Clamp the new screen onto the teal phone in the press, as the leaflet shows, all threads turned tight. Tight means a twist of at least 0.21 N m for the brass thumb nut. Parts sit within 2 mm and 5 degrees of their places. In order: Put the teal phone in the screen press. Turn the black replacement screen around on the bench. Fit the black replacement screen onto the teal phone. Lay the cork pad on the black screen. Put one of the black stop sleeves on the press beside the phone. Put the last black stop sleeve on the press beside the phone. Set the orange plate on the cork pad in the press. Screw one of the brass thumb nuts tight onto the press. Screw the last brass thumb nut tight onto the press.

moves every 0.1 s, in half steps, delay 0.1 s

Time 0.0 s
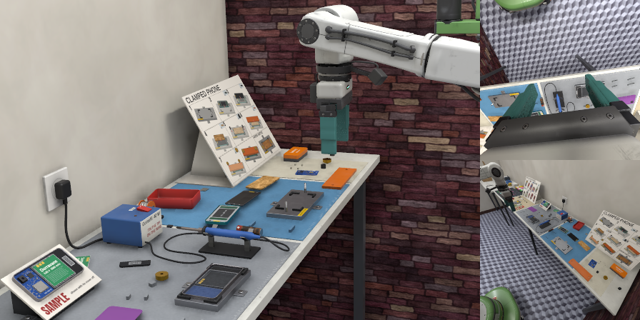C515 R546583579500600500466500406094e609540528

hold
Re500512500
Re494530504
Re493548506
Re490544509
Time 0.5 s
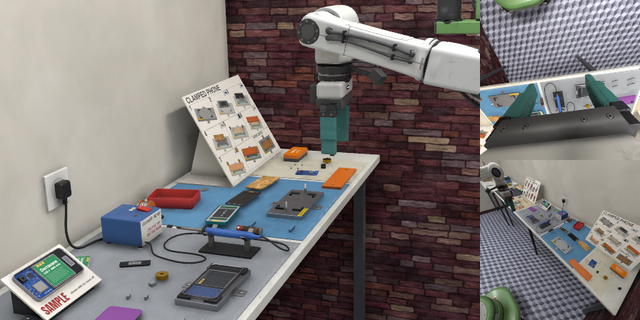C515 R546583579500600500466500406094e609542528

hold
hold
hold
hold
B504496500
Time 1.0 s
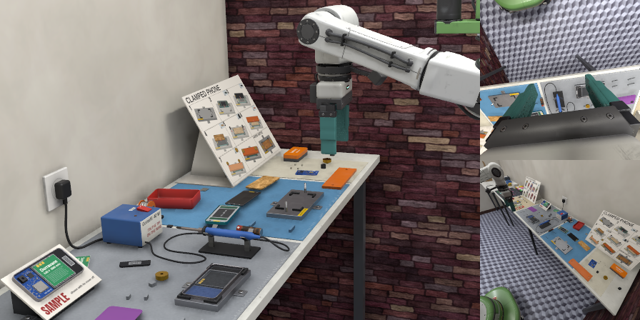C515 R546583579500600500466500406094e608548529

B512488500
B520480500
B527473500
B532468500
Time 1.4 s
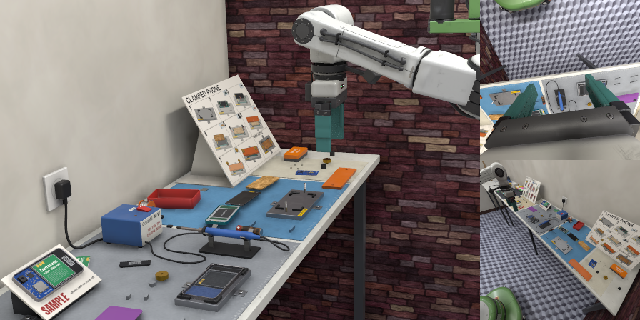C515 R544583585500600500466500406094e605548535

B535465500
B537464500
B536464501
B534466501
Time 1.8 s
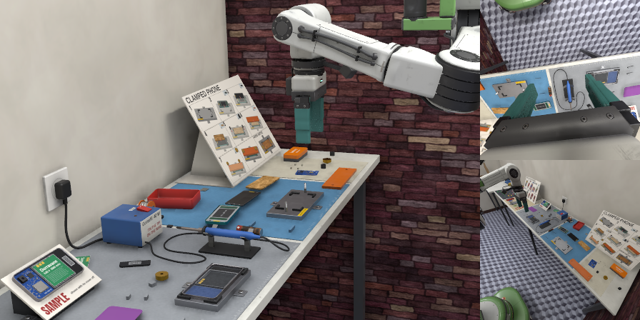C515 R535583604500600500466500406094e596548554

B530470500
B524476500
B516484500
B508492500
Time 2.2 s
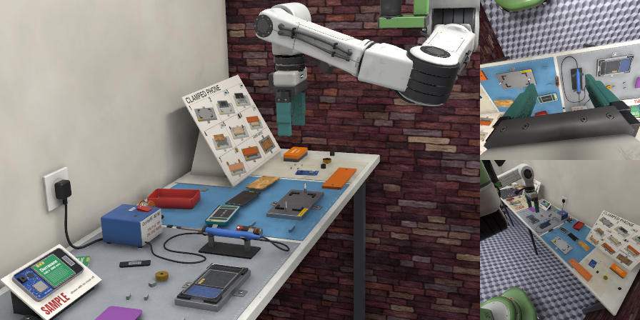C515 R527583621500600500466500406094e588548571

hold
hold
hold
hold
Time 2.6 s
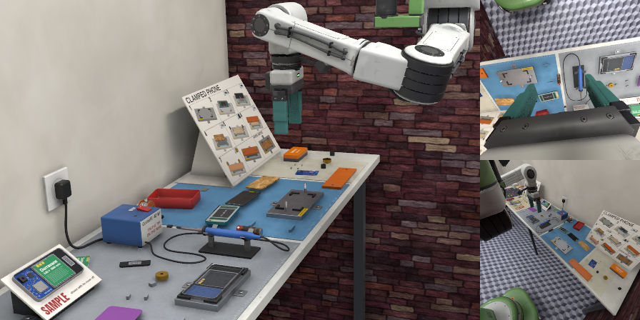C515 R526583623500600500466500406094e587548573

R495504507500506500483e492494503
R488512514500514500500e488488504
R474526526500524500500e475484509
R463538537500536500500e457494519
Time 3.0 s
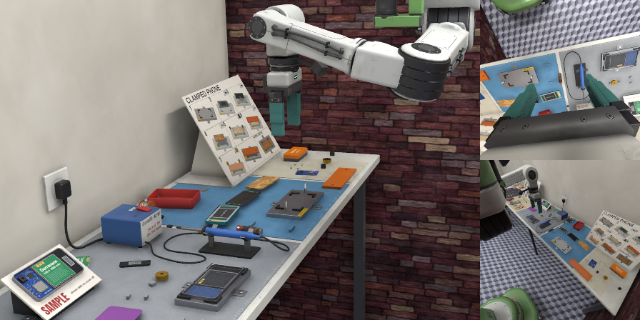C515 R524585625500600500460500408094e586547574

R449550550500552500500e442514530
R438560561500562500500e432524539
R431568569502568501500e426524548
R430572571499570502500
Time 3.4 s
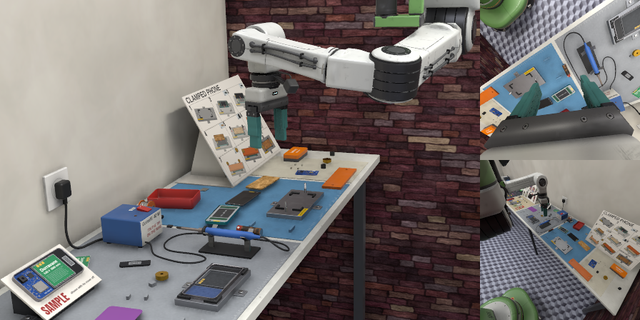C515 R513596636501600500429500430077e574548579

R427572572499572502500
R427572574501572503500
R427572572502572501500
R430574571499570502500
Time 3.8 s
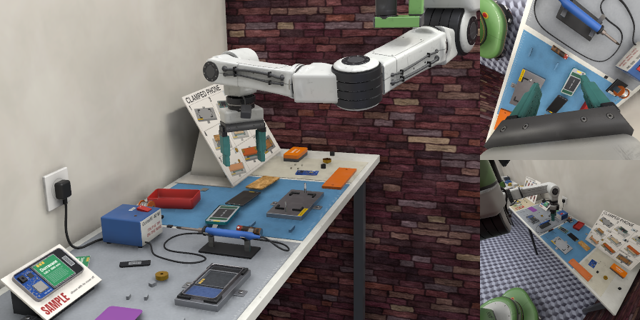C515 R497611651500600500403500474077e559554592

R434578566499566502500
R442584558501558503500
R457584541502542501500
R474578526499526502500
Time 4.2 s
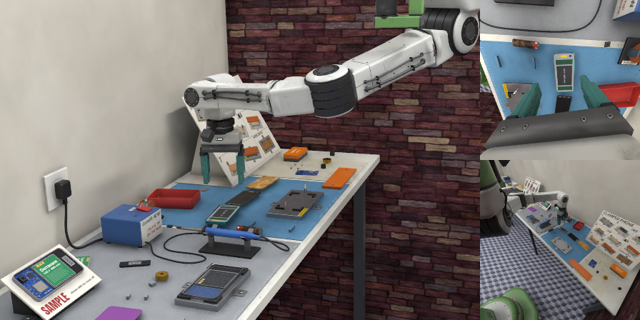C515 R485628663501600500402501518077e547560608

R487558512499514502500
R494536504
R499516502
hold
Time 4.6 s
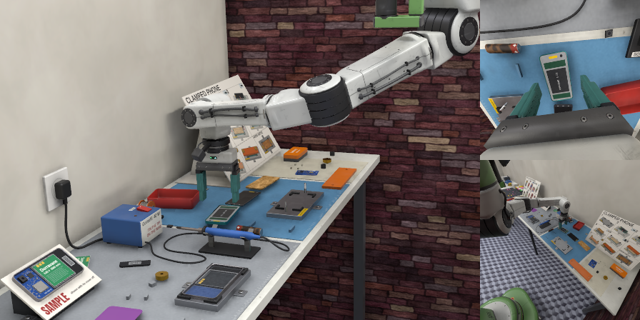C515 R482639666500600500404500527077e545566614

R500500500
hold
hold
R504508500
R506518500
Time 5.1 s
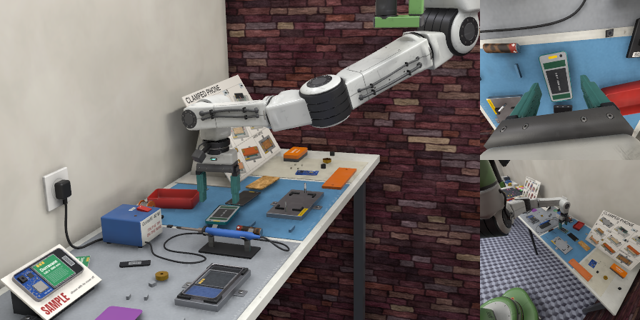C515 R482639666500600500404500527077e545567615

R509534504
R508542506
R507538505
R502524501
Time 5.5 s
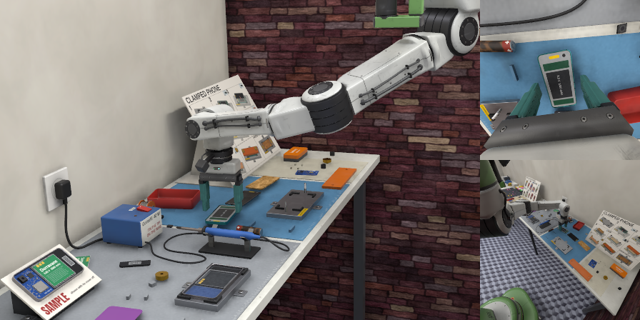C515 R484647667500600500404500527077e546570615

R501512498
hold
hold
R500498500502500501460
R500498500502500501460
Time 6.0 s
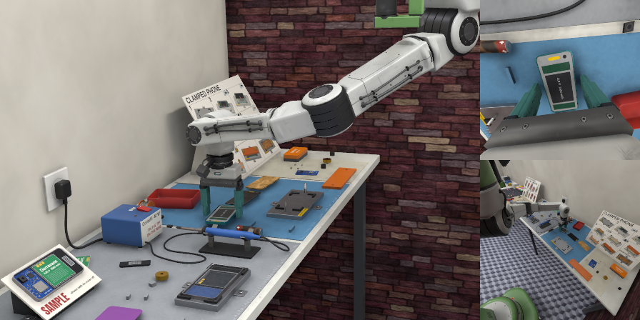C515 R484649667500600500404500527077e547572616

R500500500500500500460
hold
R500498500500500500460
R500498500500500500460
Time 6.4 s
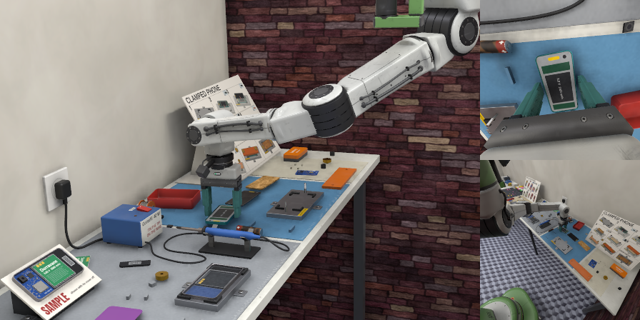C515 R484649667500600500404500527068e547572616

R500498500500500500490
R502498501500500500490
R502498501500500500490
hold
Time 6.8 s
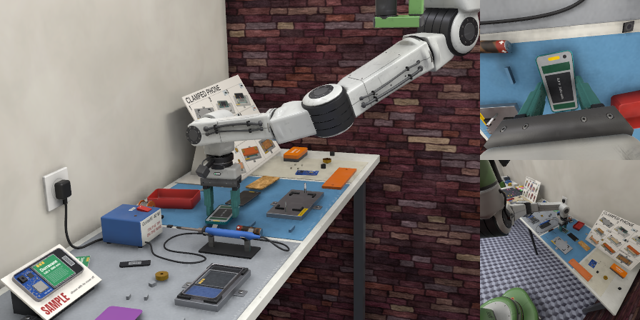C515 R484649667500600500404500527058e547572616

R500500500
hold
hold
hold
R500498500
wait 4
R500498500
hold
hold
R500486500e498486495
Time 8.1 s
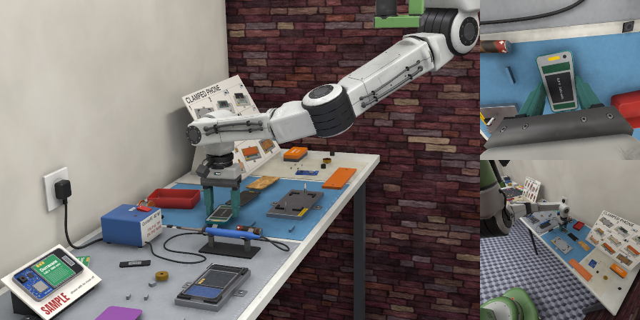C515 R484649667500600500404500527058e547572616

R504470502
R517450507
R537442515500502500500
R566450525500504500500
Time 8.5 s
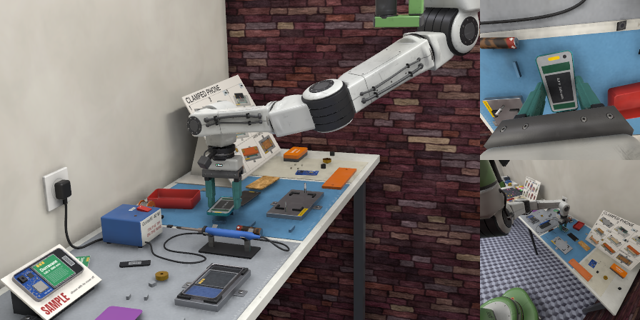C515 R486642668500600500404500527058e547569614

R590470535501506498500
R603488540501506498500e520504473
R604498543501506498500
R604502541499508497500
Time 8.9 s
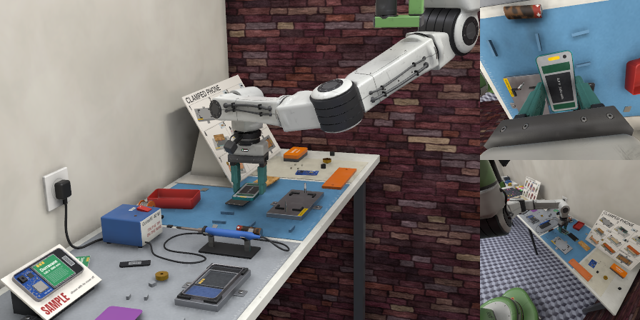C515 R504636675499600500405499531058e551568607

R604502541499508497500
R597500538500506500500
R585500535500504500500
R563500526501504498500
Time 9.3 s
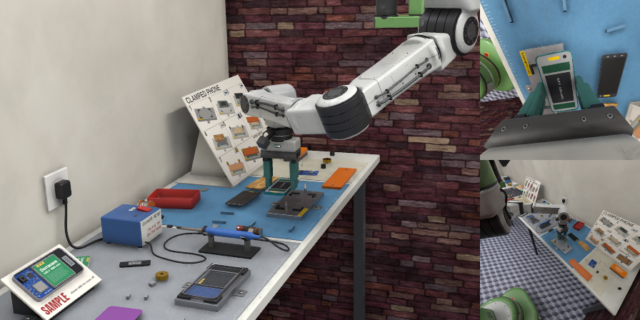C515 R525637683499600500406499535058e554571605

R539500516
R517500507
R506500502
hold
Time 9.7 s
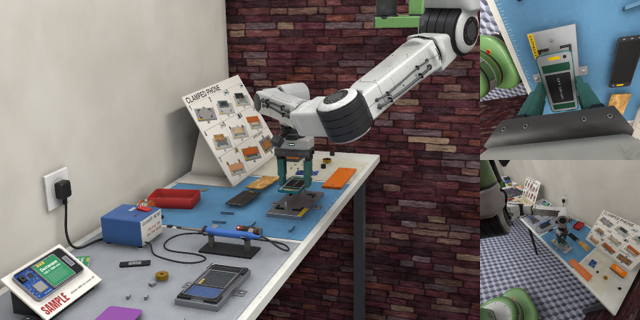C515 R532637686500600500407500537058e554574606

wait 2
R500510500499502502500
R501522498
R502534501e503508503
R500540500
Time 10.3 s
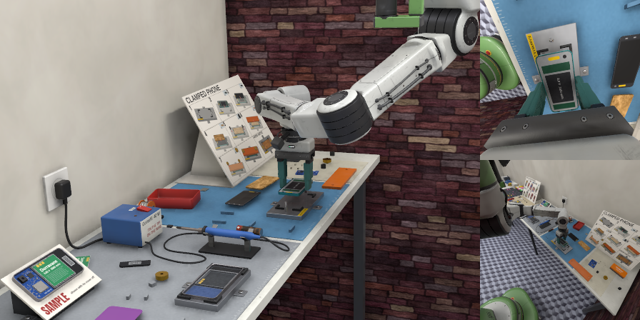C515 R532639686500600500407500537058e555575606

R500536500
R500526500
R500516500
R500510500
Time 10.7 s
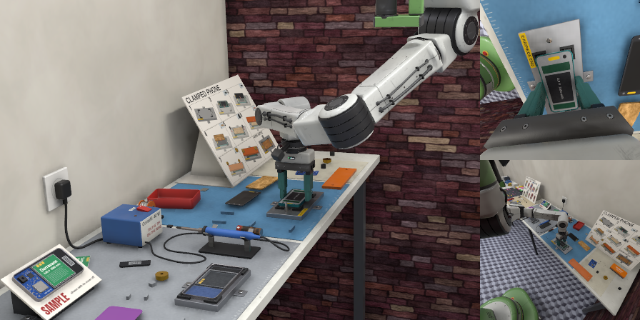C515 R532647686500600500407500537058e556577607

R500504500
R500502500
hold
hold
